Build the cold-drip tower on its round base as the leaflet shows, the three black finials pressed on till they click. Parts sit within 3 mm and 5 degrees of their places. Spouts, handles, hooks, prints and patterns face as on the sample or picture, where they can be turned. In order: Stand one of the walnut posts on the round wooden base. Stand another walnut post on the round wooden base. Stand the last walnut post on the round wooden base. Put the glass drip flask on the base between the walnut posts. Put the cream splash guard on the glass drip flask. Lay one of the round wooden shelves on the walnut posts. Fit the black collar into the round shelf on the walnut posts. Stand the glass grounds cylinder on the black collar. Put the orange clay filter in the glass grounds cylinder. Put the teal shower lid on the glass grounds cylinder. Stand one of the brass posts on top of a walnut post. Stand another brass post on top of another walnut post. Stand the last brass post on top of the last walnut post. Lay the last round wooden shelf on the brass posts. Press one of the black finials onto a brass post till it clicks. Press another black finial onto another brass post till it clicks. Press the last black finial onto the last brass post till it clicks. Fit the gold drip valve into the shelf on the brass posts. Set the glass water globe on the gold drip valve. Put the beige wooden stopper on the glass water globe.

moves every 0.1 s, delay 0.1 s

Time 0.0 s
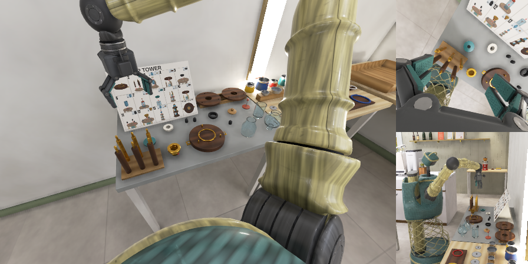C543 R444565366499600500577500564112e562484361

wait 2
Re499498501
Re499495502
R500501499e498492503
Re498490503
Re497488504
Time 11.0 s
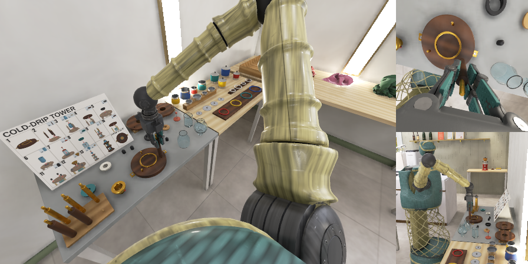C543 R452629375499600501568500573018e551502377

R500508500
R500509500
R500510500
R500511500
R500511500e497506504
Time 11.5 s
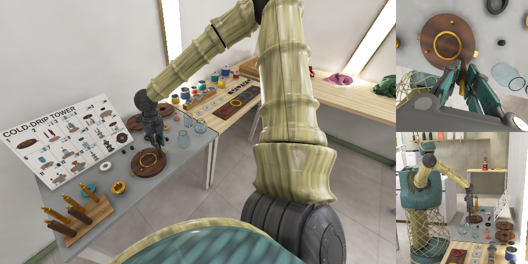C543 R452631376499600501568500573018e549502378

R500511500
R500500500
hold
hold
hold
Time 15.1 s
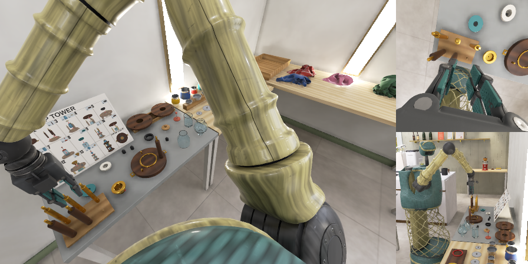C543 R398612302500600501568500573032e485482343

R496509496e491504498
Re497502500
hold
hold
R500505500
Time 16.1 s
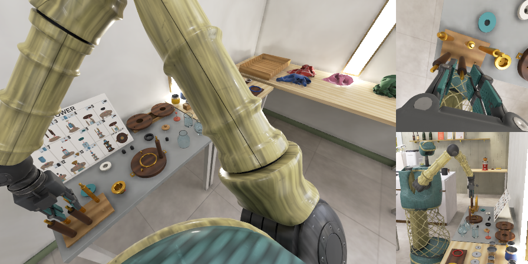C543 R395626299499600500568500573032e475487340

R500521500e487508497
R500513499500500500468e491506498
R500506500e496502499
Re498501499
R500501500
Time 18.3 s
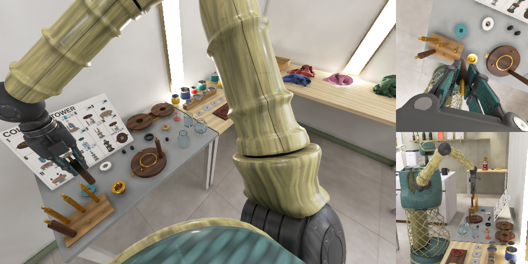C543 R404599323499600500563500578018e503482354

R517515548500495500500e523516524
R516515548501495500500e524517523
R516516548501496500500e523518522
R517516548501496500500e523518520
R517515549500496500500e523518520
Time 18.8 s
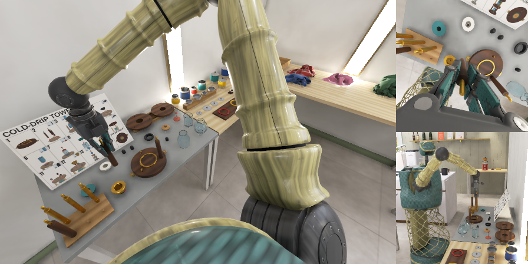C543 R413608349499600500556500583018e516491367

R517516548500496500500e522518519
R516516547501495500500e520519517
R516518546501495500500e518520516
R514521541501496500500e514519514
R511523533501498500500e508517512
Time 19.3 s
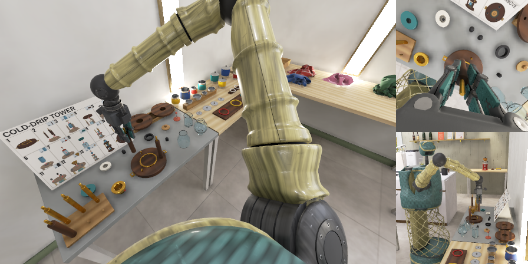C543 R422617375499600500549500587018e528502377

R506521518
R502515507501499500500
R500508501
hold
hold
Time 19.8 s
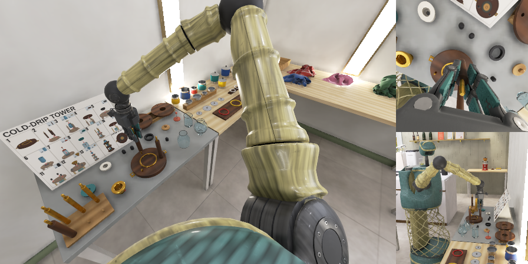C543 R424626382499600501547499588018e529508381

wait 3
R499499499
hold
hold
R500499499
hold
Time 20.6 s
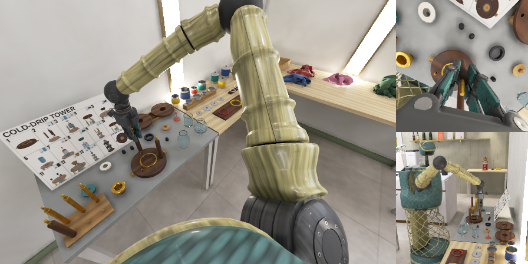C543 R424625382499600501547500588018e529508381

hold
R500501499
R500503499499501500500
R500504499
R500505499
R500505499
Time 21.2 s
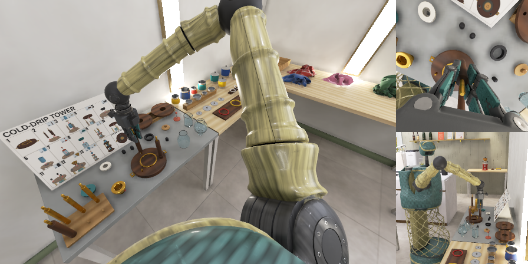C543 R424627381499600500548500588018e528508381

R500505499
R500504500
R501505500
R500506500
R500508500
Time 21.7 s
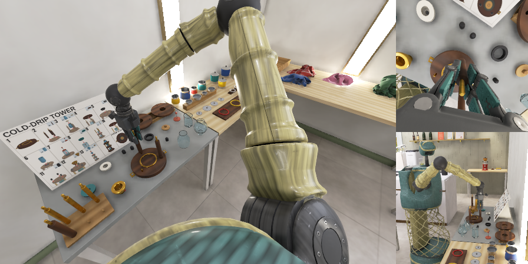C543 R424629382499600501548500588018e528509382

R500509500e498506503
R501509500e498507503
R501510500e498506503
R501511500e497505502
R500511499e496505502
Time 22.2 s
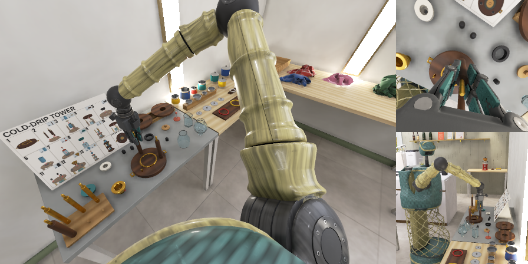C543 R424631382498600501548500588018e527510382

R500510499500500499500
R500510500
R501512500
R500500500500500500500
hold
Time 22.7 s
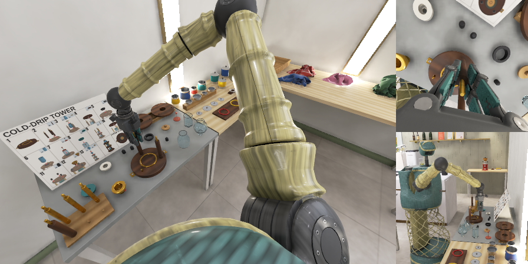C543 R424632382499600501547500588018e526511383

hold
hold
hold
hold
R500501500500500500514
R501501500
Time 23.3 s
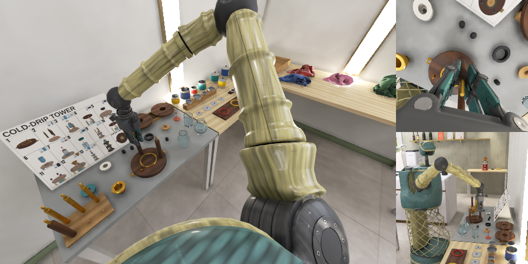C543 R424632381499600501547500588018e526510382

hold
R500499499
hold
R500494499
R500487500
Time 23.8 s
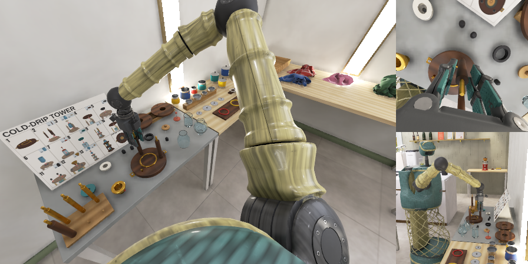C543 R424632381499600501547500588032e526510382

R500474500e509492496
R499463500e513489495
R499460499
R498463496
R493472485
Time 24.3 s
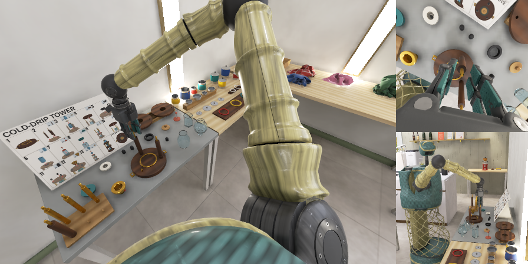C543 R424617381499600501547500588032e531505379

R488480471e490488490
R483490459e481489490
R481496453500500499503e474488488
R480499450e470488487
R479500450499500500500
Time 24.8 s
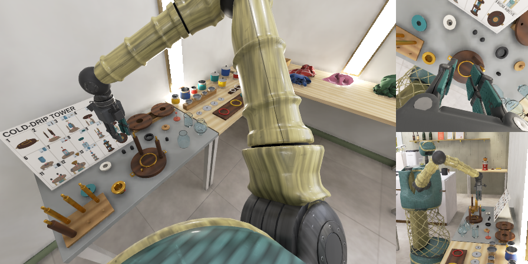C543 R418608365499600501547499588032e525497373

R479501450
R479502450499500500504e467491484
R480502450e468492484
R480501450e467492482
R480501450e467492480
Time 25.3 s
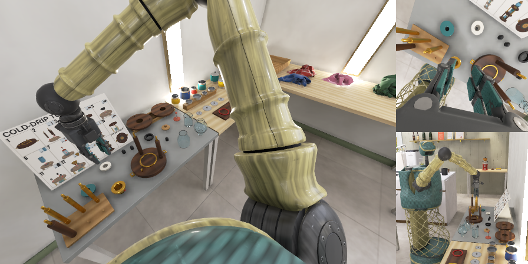C543 R407609338500600500548500588036e507491364

R480501450e466494478
R479501450500500501503e467495477
R479501451e466496476
R480501451e466497475
R480502451499499500500e466498475
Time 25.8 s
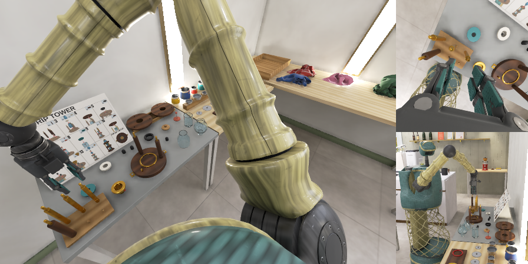C543 R397609314499600501547500588039e489487352

R482506454e467500475
R484509460e470503478
R489511474
R495512488
R499508497
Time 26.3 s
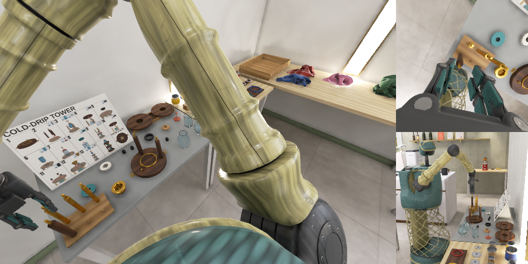C543 R387613289500600500547500588039e472488339

hold
hold
hold
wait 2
R501501501
hold
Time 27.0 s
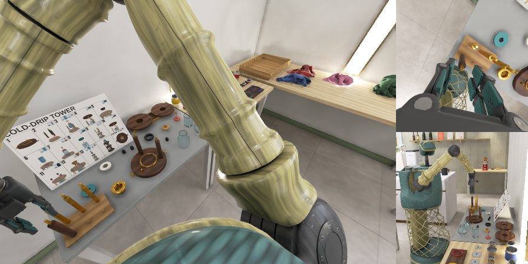C543 R386615288499600500547500588039e471488339

hold
hold
R500505500
R500511500
R500521500
R499528500e485512498
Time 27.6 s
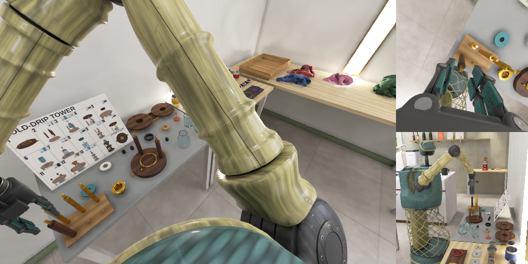C543 R387618289500600500547500588039e470489339

R499531499500501500500e483514498
R500530499e484512497
R500522500e488509497
R500513500501500500461e493505498
R500506500e497502499
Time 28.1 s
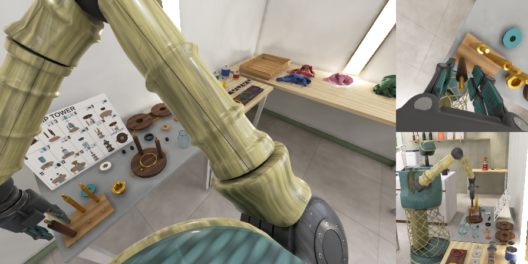C543 R386632288500600500548500588039e462495337

Re499501499
hold
hold
R500500500
R500499500
R500494500
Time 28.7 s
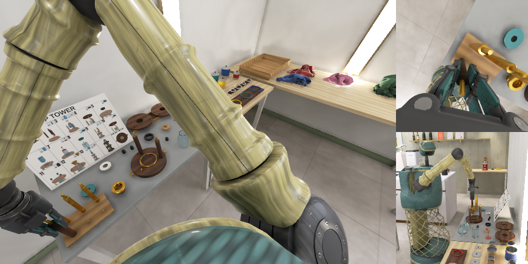C543 R386634288500600501548500588018e461496337

R501487500
R503478504
R507471510
R516471522e533487519
R524475532e541489527
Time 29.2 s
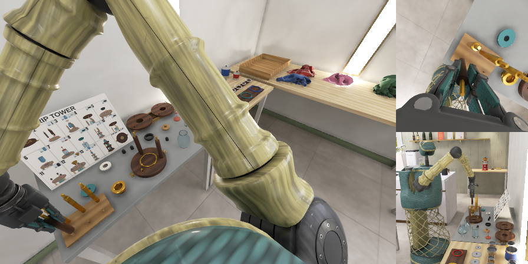C543 R388625291500600501548500588018e467491338

R526479537e542491526
R524483535e539493522
R520490527
R516496522
R518500525500500500500
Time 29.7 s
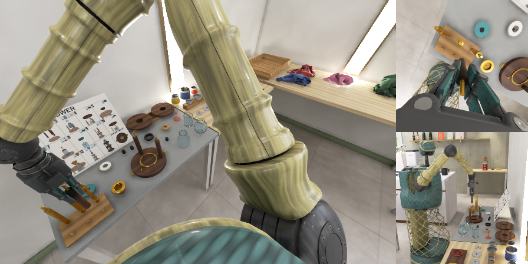C543 R400615308499600500548500588018e487487350

R523501532e529502519
R528502539e535505523
R531504543e538506523
R531504544e540506521
R531503544e541507519
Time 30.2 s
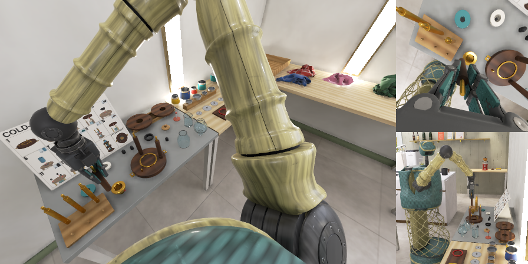C543 R411616323499600500548501588018e504488361

R531504544e541508518
R531505543e539509516
R528510538e532510514
R523515531e523512512
R513517519
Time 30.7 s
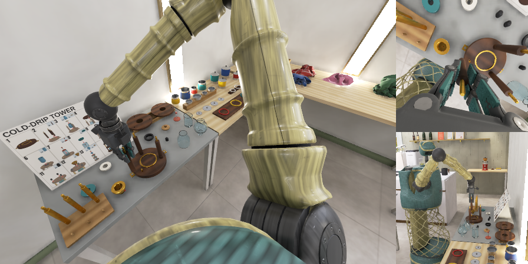C543 R429620349499600500548501588018e526494371

R504514508
R500508501
hold
hold
hold
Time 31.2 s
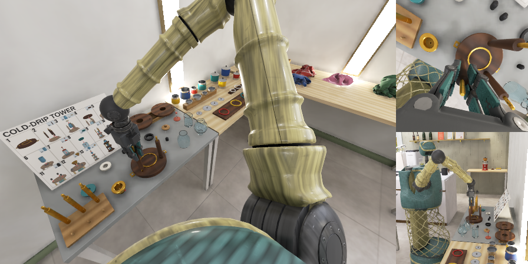C543 R433625354499600500548500588018e528496373

hold
R499501499
R499503499
R499504499
R500505500
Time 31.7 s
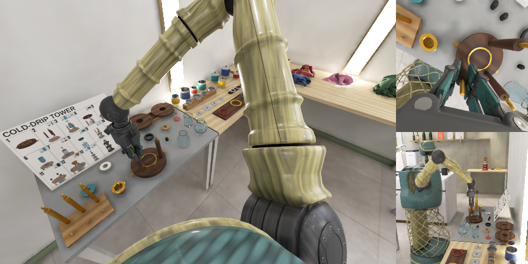C543 R433626354499600500548500588018e527496373

R500505500
R500505499
R500505499
R500507500
R500508500
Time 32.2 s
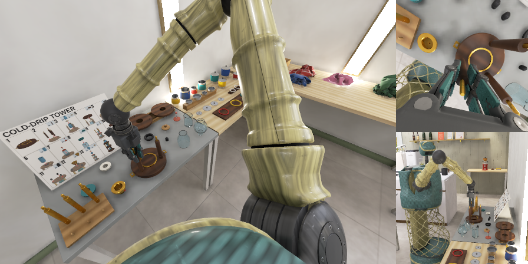C543 R432628354499600501548500588018e525497373

R500509500e498507505
R501510500
R501510500
R500510500
R500511500
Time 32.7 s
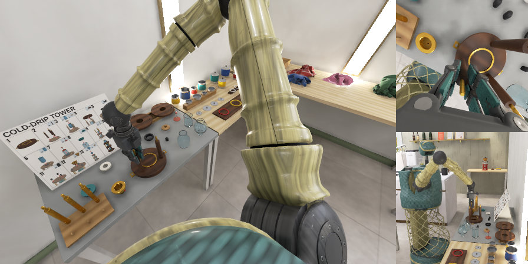C543 R432631354499600501547500588018e525499374

R500511500
R500500500
hold
hold
hold
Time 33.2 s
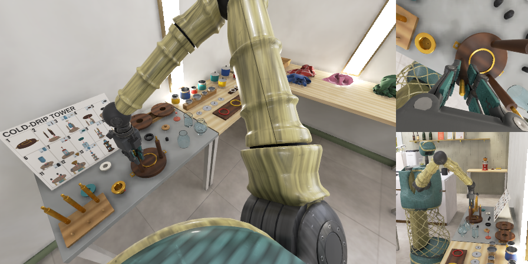C543 R432632354499600500547500588018e524499374

hold
hold
R501500500500500500514
hold
hold
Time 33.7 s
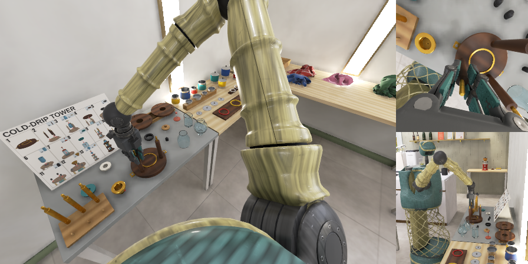C543 R433632354499600500548500588023e524499374

hold
R499499499
R500494499
R500487500
R500475500e513492496
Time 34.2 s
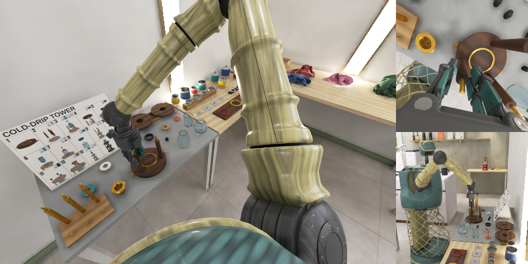C543 R433630354499600500548500588032e525498374

R500464500e518489493
R501461500e520488492
R502464502500500499503e520490493
R510473511e524495497
R519483520500499500508e532501501
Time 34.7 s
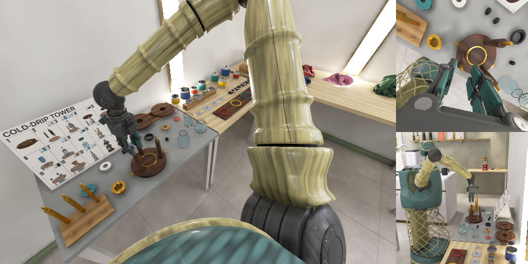C543 R434612355499600500548500588035e534492371

R528492530e539507505
R534498536500500500505e542512507
R535502538e542515507
R535504538501500499504e541516505
R535506537e538517504
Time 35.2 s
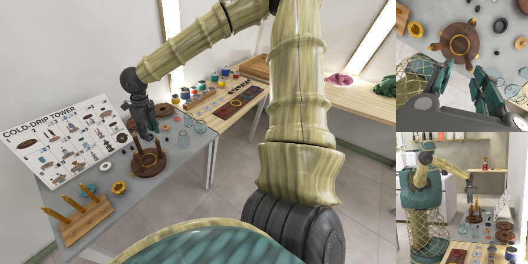C543 R450610372499600500547501588048e556497373

R535509537500500499504e537518504
R534515536e533519504
R532521535501500499504e528520505
R529527532
R527531530
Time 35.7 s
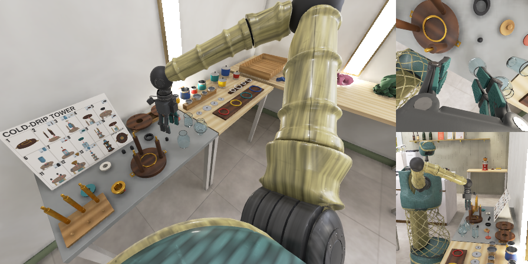C543 R468617392499600500547500588058e575508376

R525531526501500500503e516521506
R522527523501500500504e516519505
R516519516
R509511509
R503504503
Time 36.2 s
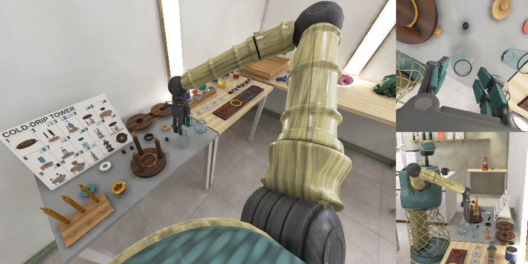C543 R479631404499600501547500588062e583517378

hold
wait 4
R499499499
hold
R499499499
hold
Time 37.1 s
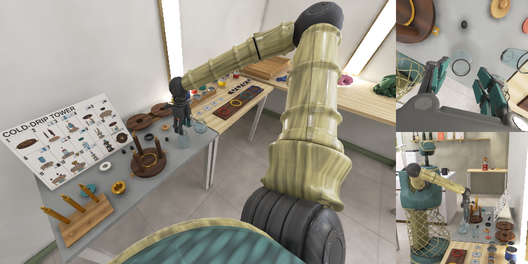C543 R480632404500600501547499588062e583518379

hold
R499504500
R499509500
R500516499499500500500
R500520499e496509506
R500518499e496509506
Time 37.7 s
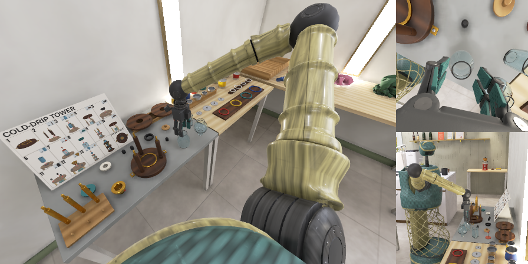C543 R480637404500600500547500588062e582519380

R499511499500500500468
R499505499
hold
R500500500
hold
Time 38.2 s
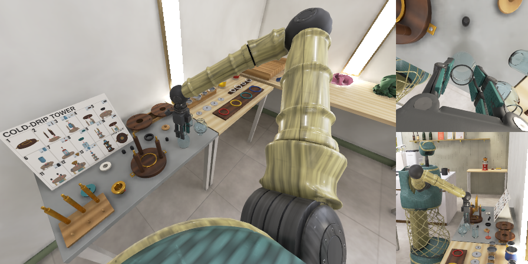C543 R480641404500600500547500588044e580521382

hold
R500499500
R500494500
R499486499
R495473495
R489462491500499500500e504486492
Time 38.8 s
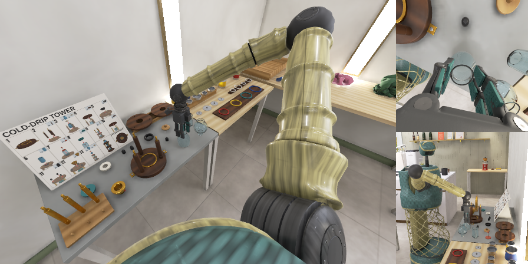C543 R480639404500600500547500588044e581520380

R483455487500497500500e500483491
R480453484500496500500e495480491
R477453482500496500500e491478491
R476454481500496500500e488478491
R476455481500496500500e487479491
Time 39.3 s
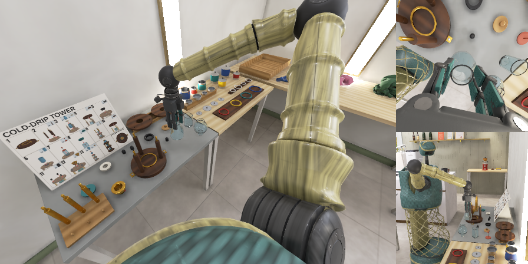C543 R471616397499600501542500591044e579510376

R476456482500496500500e486480491
R478461483500496500500e486482492
R480468484500497500500e487485493
R484478488499498500500
R486489489499497500500
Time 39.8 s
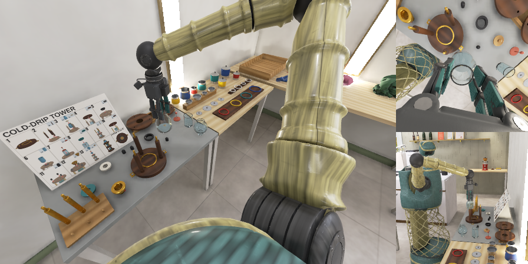C543 R459594388499600501536499593044e573500371

R480497485500496500500
R472500479500495500500
R465500473500494500500e466491501
R463503471500494501500e463494502
R470511476500495501500e467497502
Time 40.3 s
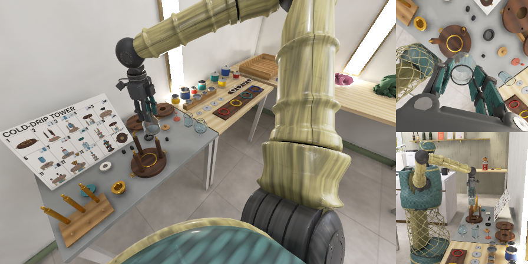C543 R446591378500600500528500596044e560494371

R479520483500496500500e473501504
R489534491e478508508
R496546497e482513512
R499553499e482516513
R500553500e482517513
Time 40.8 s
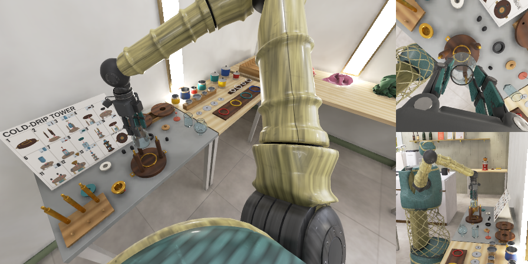C543 R436603370500600501523499597044e544496374

R501549499500500501500e482517512
R501543499e483515510
R501532500e487512507
R500519500
R500507500
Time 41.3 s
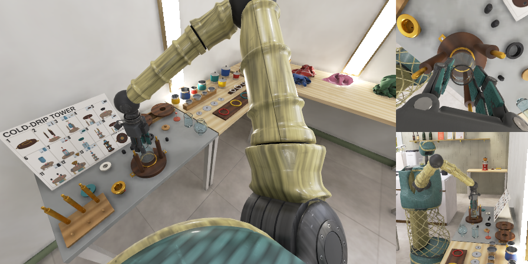C543 R436631370499600500523500597044e535505379

hold
hold
hold
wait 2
R500500499
R499502499
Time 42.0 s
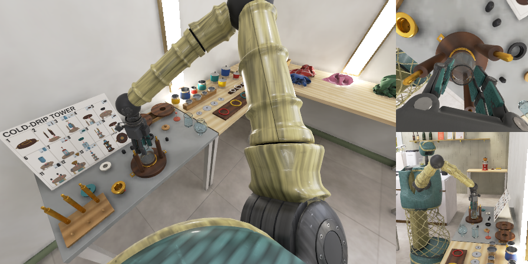C543 R436632370499600500523500597044e534505380

R499503500
R500504500
R500505500
R500505499
R500503499
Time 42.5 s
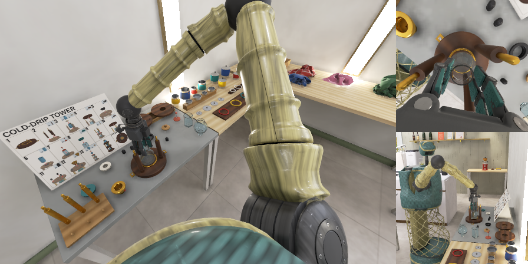C543 R436635370499600500523500597044e533506380

R500501500
R500499500
hold
hold
hold
hold
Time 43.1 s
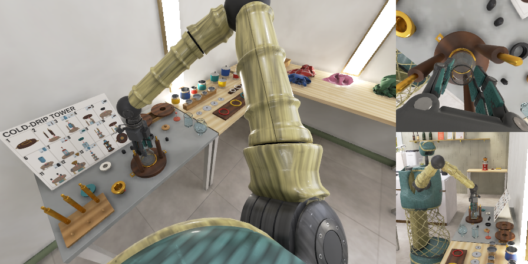C543 R436635370499600500523500597044e532506380

hold
R500500499500500500510
R500500499500500500509
hold
hold
R499498500
